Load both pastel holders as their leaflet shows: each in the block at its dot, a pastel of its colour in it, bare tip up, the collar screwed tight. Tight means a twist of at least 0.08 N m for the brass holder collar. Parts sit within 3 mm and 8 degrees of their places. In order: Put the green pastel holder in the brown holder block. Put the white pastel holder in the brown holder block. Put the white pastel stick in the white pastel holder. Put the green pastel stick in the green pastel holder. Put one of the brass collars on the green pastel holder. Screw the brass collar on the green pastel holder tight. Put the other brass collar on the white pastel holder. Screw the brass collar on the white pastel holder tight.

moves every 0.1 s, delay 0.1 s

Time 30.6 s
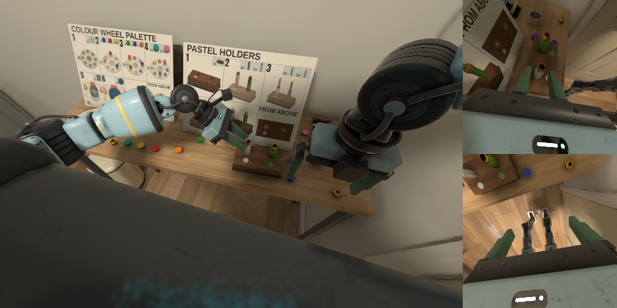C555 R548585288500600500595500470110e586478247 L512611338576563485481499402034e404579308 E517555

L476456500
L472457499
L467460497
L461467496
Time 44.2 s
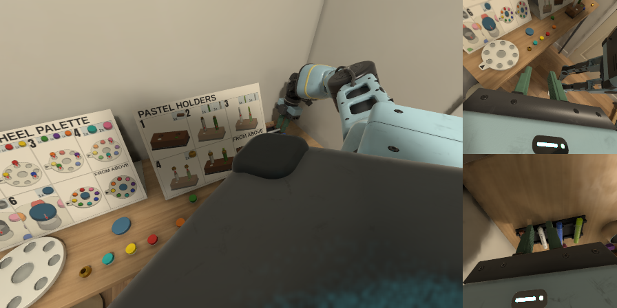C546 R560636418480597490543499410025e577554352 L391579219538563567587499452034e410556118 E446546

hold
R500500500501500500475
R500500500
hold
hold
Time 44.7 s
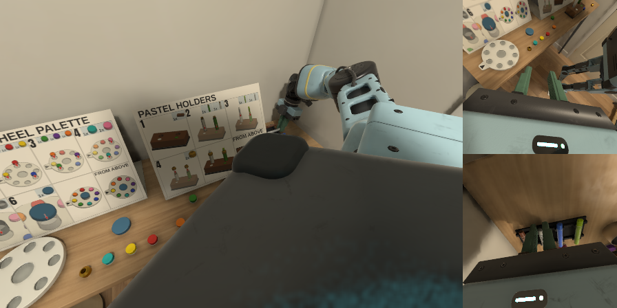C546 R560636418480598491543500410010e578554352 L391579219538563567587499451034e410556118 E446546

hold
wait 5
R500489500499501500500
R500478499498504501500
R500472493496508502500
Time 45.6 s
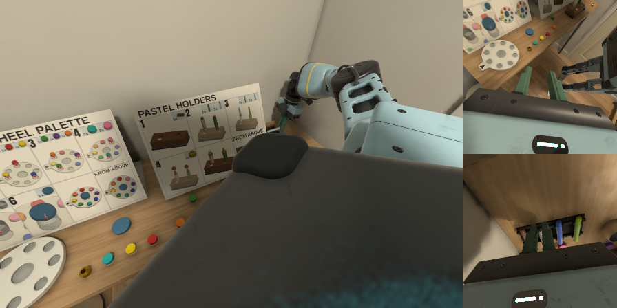C546 R560633418480597490542500409010e578553352 L391579219538563567587499451034e410556118 E446546

R500471485494512503500
R499471479492514504500
R499471475491515504500
R499472473491516504500
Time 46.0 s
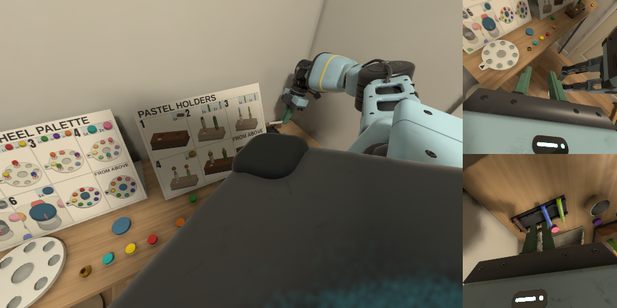C546 R560620411473595485525492403010e589551347 L391579219538563567587499451034e410556118 E446546

R498474472491516503500
R497476471490515502500
R496477470489515501500e520507483
R495479470489515500500e517508484
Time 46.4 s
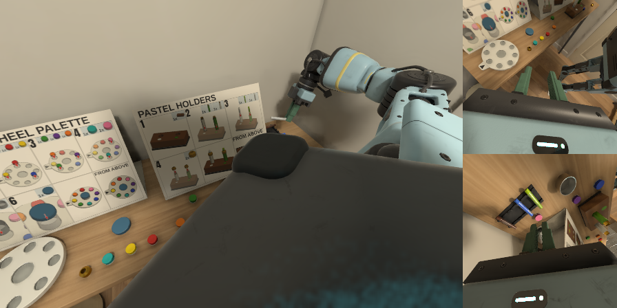C546 R559609399466592480502479402010e601552338 L391579219538563567587499452034e410556118 E446546

R494480471489515499500e515507485
R493482472489515498500
R493485472490515497500
R492487473490515496500
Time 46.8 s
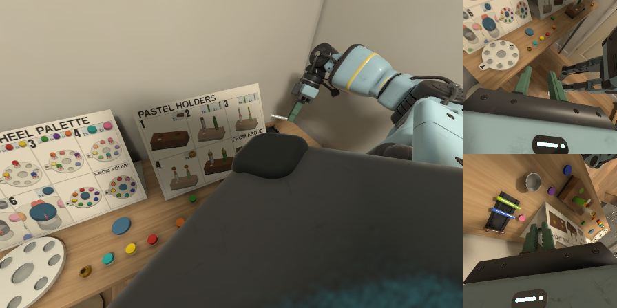C546 R557601388463589474483466408010e607555331 L391579220538563568587499452034e409556118 E446546

R492486474490515496500
R492487475490515496500
R492489476490515495500
R490491477490515494500e505502493
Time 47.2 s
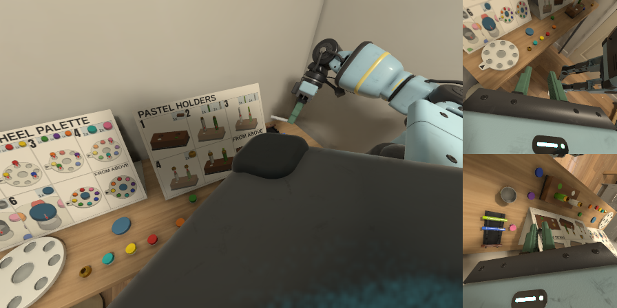C546 R553595375462587469457454422010e612555326 L391579220538563567587499451034e409556118 E446546

R490491478491515494500
R490491479491514494500
R490492479490514494500
R490493480491515494500
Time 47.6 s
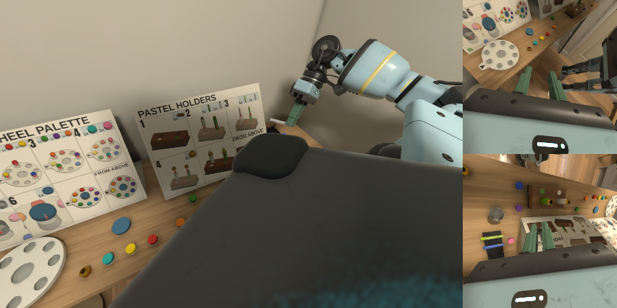C546 R549591365464586465437450441010e614555323 L391579219538563567587499451034e410556118 E446546

R489494480491515494500
R488494481491514494500e500500500
R488495482491514493500
R488496483491514493500
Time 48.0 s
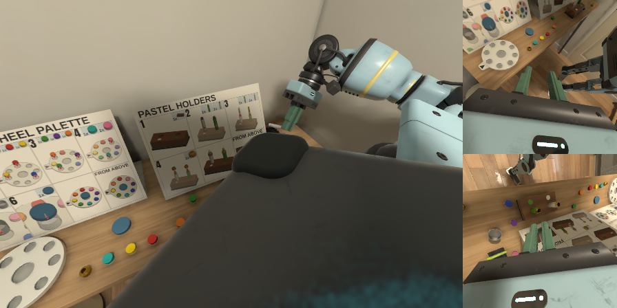C546 R544588357464585461422450463010e615555322 L391579220538563568587499451034e409557118 E446546

R488496483491515494500
R487495483490515494500
R486496484490514494500
R485498485490514494500
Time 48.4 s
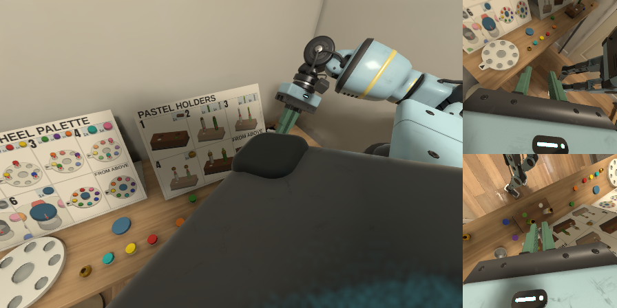C546 R538587349464583457411455489010e615553322 L390579220538563567587499451034e409556119 E446546

R485499486490514494500e499500502
R485499486490514495500
R485499486490514495500
R485500487489514495500
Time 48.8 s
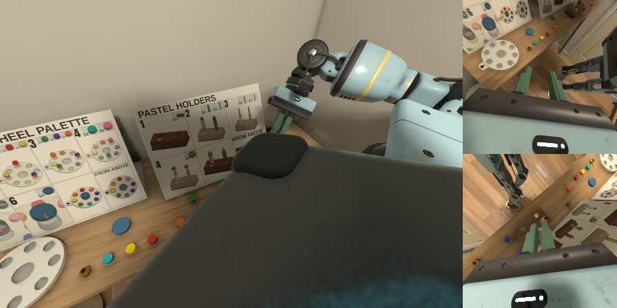C546 R533586344462580453408462511010e615552323 L391579220538563567587499451034e409556118 E446546

R484501489488513496500
R483502491488513497500
R482502491487513497500
R483503493486512498500
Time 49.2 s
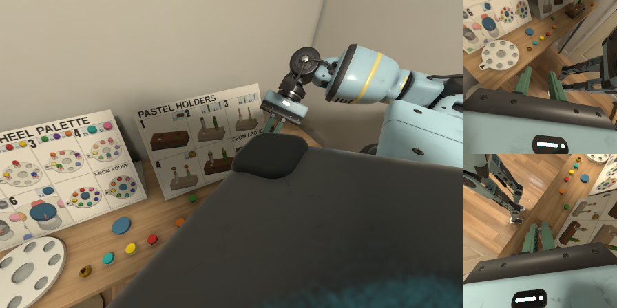C546 R525587338456573447411474539010e613550324 L391579220538563567587499451034e409556118 E446546

R484505495486511498500
R484506497486511499500e495503506
R485507499486510499500
R489507500487509498500
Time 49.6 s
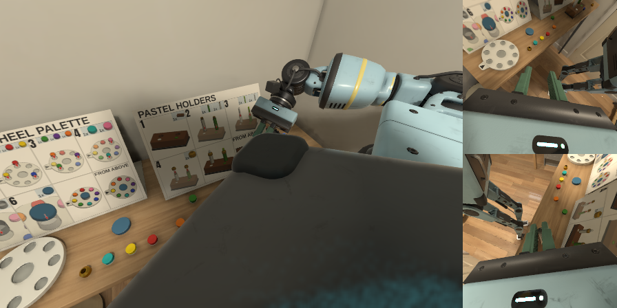C546 R518589336448562440419487557010e611550327 L391579219538563567587499452034e410556118 E446546

R493507500489508497500
R497509499493505498500
R499510499496503498500
R500507500
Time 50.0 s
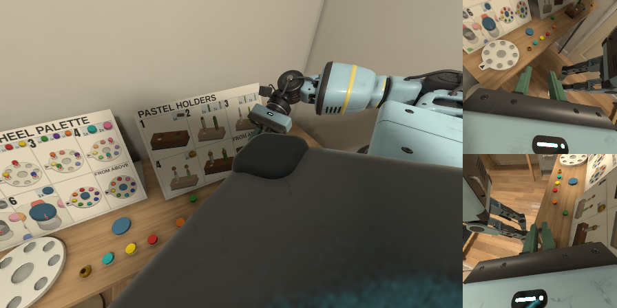C546 R515592336445555437425499566010e610550329 L391579219538563567587499451034e410556118 E446546

hold
hold
hold
R500501499499500501500
R499502498497500503500
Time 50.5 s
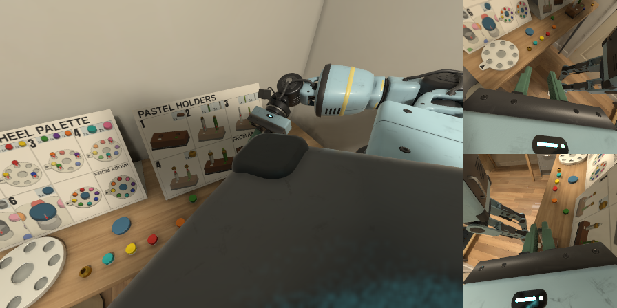C546 R515593336444555437425500566010e609549329 L391579219538563567587499452034e410556118 E446546

R498503497495500505500
R498504497496500504500
R499505498
R499504499
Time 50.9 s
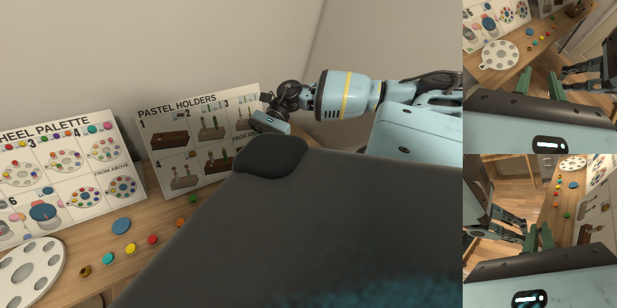C546 R514595335442548434425500566010e609550330 L391579219538563567587499451034e410556118 E446546

R499504499
R498503499
R498502498
R500502499499500501500
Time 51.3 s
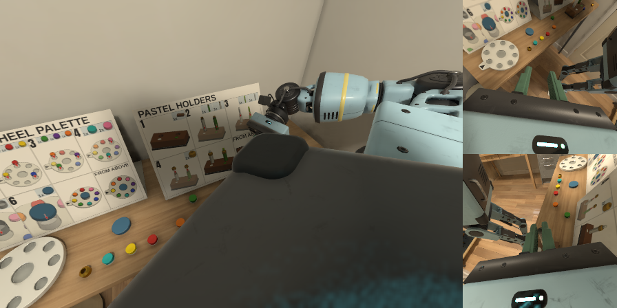C546 R513596334442548434425500566010e609550330 L391579219538563567587499451034e410556118 E446546

R501502501498500502500
R502501503496500503500
R503502503496500504500
R503503503496500505500
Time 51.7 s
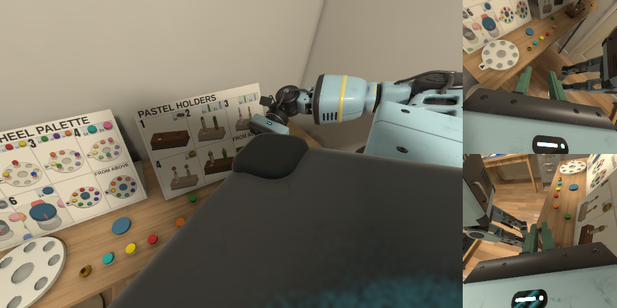C546 R514597335440543432425500566010e608550331 L391579219538563567587499451034e410556118 E446546

R500500500500500500500
R499500499501500498500
hold
hold
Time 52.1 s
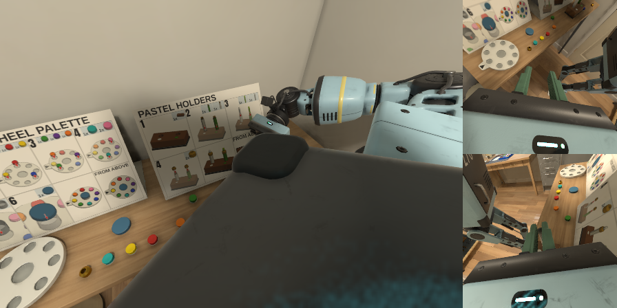C546 R514596335439541432425499566010e608550331 L391579219538563567587499452034e410556118 E446546

R500501500
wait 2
R501501500499500501500
R501501501498500502500
R502501502497500502500
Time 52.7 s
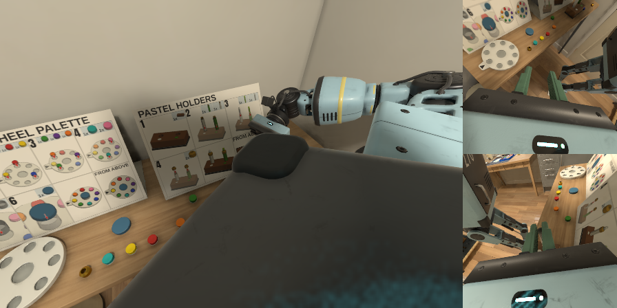C546 R514596335439540431425499566010e608550331 L391579219538563567587499451034e410556118 E446546

R502502503496500503500
R503504503496500503500
R503505503496500503500
R499501499501500499500
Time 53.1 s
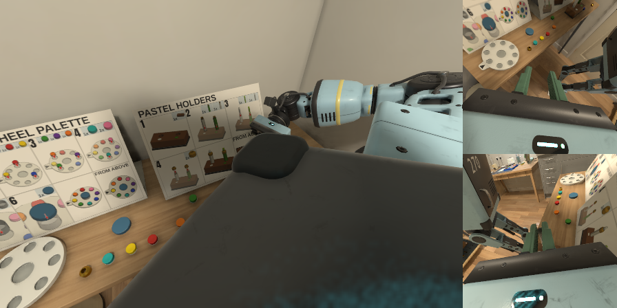C546 R515596336437533429425499566010e607550332 L391579219538563567587499452034e410556118 E446546

hold
hold
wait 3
R500501500
R500501499
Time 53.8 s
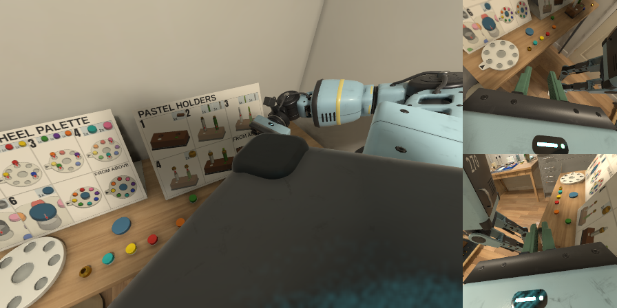C546 R514596336437533430425499566010e607550332 L391579219538563567587499451034e410556118 E446546

R499501499
R499502500
R500504500
R501505501499500501500
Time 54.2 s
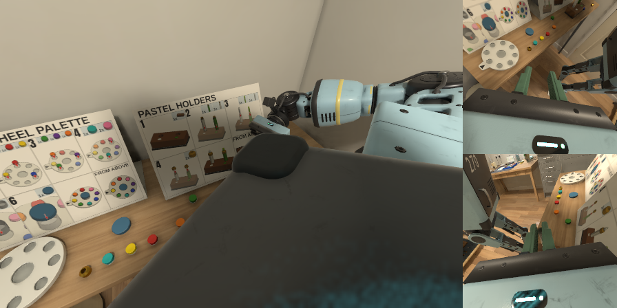C546 R514596336437534430425499566010e607550332 L391579219538563567587499452034e410556118 E446546

R500500500500500500500
R500500500500500499500
hold
R500501500
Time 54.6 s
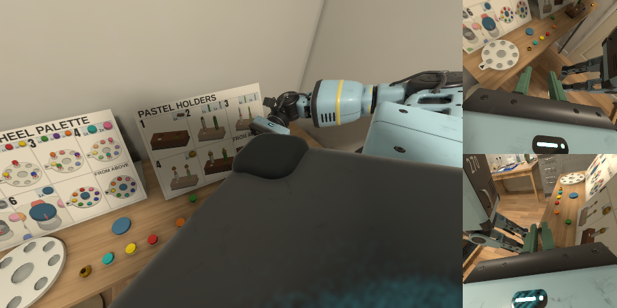C546 R514596335437533429425500566010e607550332 L391579219538563567587499452034e410556118 E446546

hold
hold
R499496499501500499500
R499492499502500498500
R499493498505500496500
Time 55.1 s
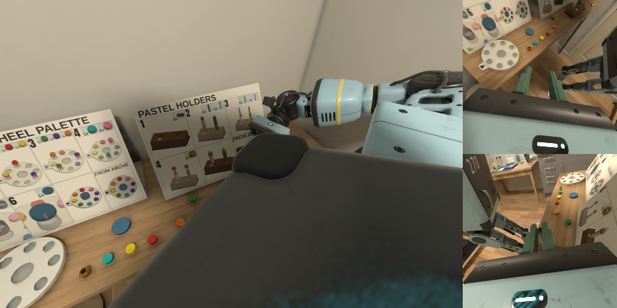C546 R514596335437533430425500566010e607550332 L391579219538563567587499451034e410556118 E446546

R498496498507500494500
R498498499508500493500
R498499499507500493500
R499499499506500495500
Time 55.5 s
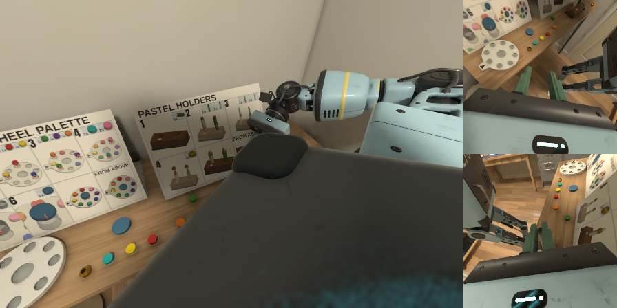C546 R513594334441545433425500566010e608549330 L391579219538563567587499451034e410556118 E446546

R500499499504500496500
R500500500502500498500
hold
hold
